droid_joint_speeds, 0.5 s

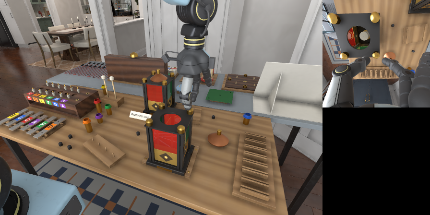R joints -1 22 -42 113 19 51 -39, 541 -309 243, 1 0 -100, 98 -20 1, 32, tips 0 -29 176, 30 123 159, 0 26 178, -30 125 157. Torso joints 482. Base. Camera 11 -362 541, 81 25 -53, 27 -96 -4

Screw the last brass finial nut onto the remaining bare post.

[0.05, -0.01, 0.06, 0.00, -0.03, -0.01, -0.22, 0.79, 0.000, 0.000, 0.000, 0.000, 0.000, 0.000, 0.000, 0.000, 0.000, 0.000, 0.000, 0.000, 0.000, 0.000, 0.000, 0.000]
